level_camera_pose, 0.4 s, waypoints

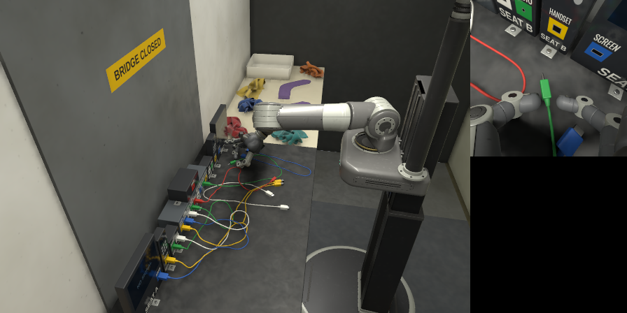R -33 1038 1425, -67 74 -11, -27 -10 96, 21, tips 0 -23 158, 30 123 159, 0 21 160, -30 124 158. Camera 1047, -2 58 82, 100 3 0
R492759606433574489473490596021t500500500i500500500m500500500r500500500

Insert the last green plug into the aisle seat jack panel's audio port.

R492760606433574488473491596008t500506500i500502498m500492500r500501499
